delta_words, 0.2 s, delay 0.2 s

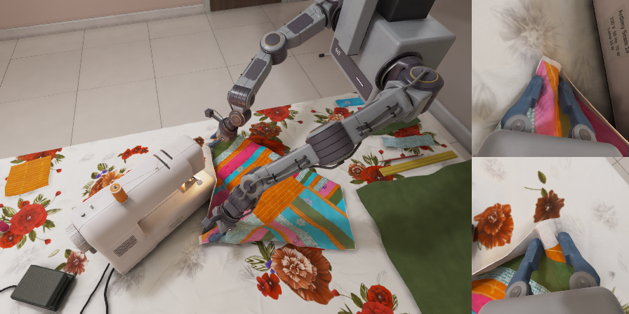R -92 824 704, -57 82 7, 13 0 99, 22. L -81 824 337, -53 81 -23, -40 0 92, 20. Base. Camera 841, -1 80 61, 100 1 0

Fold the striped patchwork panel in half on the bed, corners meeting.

R down 2 near 9 tipaway 0 close 15 L left 3 down 4 away 10 tipaway 0 close 15 B500500500
